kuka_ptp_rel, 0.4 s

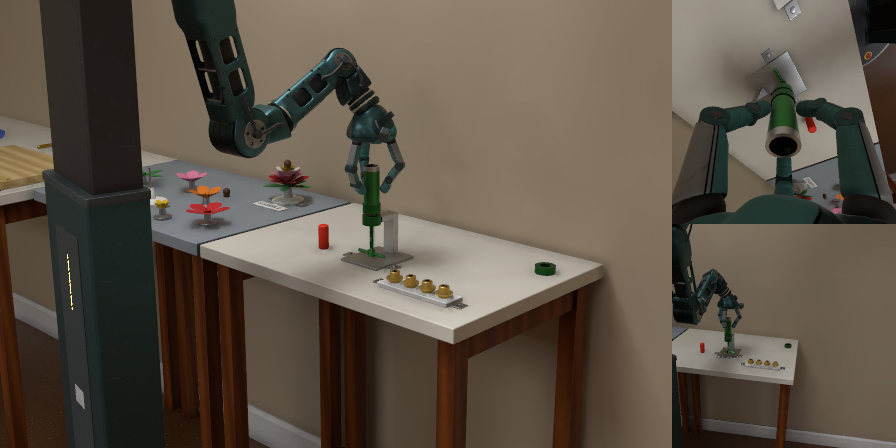R joints -13 8 109 -34 -94 -129, 451 23 160, -1 0 -100, -67 74 0, 35, tips 0 -27 151, 22 13 151, -22 13 151. Torso joints 801. Base. Camera -654 -1651 663, 50 82 -28, 85 -52 -1

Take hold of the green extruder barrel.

PTP_REL {A1 6.00, A2 -3.65, A3 4.50, A4 21.58, A5 12.28, A6 -32.75}
GRIP(33.6)
SET_thumb({thumb_x 0.0, thumb_y -1.1, thumb_z 0.4})
SET_index({index_x -2.0, index_y -1.5, index_z 0.1})
SET_middle({middle_x 4.0, middle_y -1.7, middle_z 0.3})
